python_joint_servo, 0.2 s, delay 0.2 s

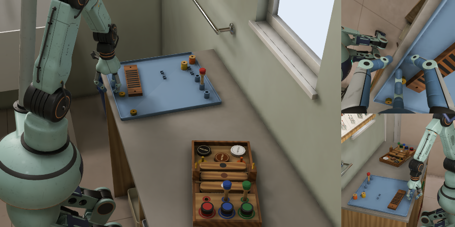R joints -47 7 132 -15 34 62, 214 251 20, 1 0 -100, 100 -3 1, 31, tips 0 -23 147, 20 13 147, -20 13 147. Torso joints 164. Base. Camera -55 -1416 1189, 24 75 -61, 95 -30 0
arm.servo_j([-0.828, 0.130, 2.304, -0.269, 0.586, 1.075])
arm.gripper.move(0.031)
arm.move_thumb(0.000, -0.023, 0.147)
arm.move_index(0.020, 0.013, 0.147)
arm.move_middle(-0.020, 0.013, 0.147)
torso.move(0.164)
base.move(0.000, 0.000, 0.000)

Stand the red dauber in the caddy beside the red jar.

arm.servo_j([-0.863, 0.116, 2.336, -0.279, 0.575, 1.120])
arm.gripper.move(0.029)
arm.move_index(0.020, 0.010, 0.147)
arm.move_middle(-0.020, 0.010, 0.146)
